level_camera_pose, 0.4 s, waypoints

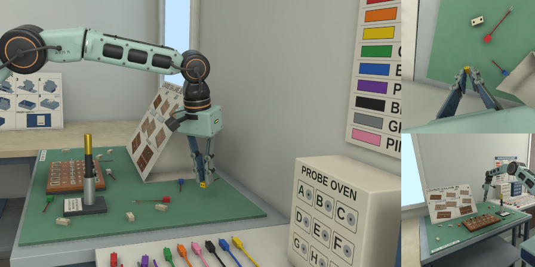R 19 298 933, 12 98 18, -85 1 53, 13. Base. Camera 374, 1 20 98, 100 -3 0
R505574483512598518415501553013 B500500500

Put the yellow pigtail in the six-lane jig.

R467569490517597516427501569006
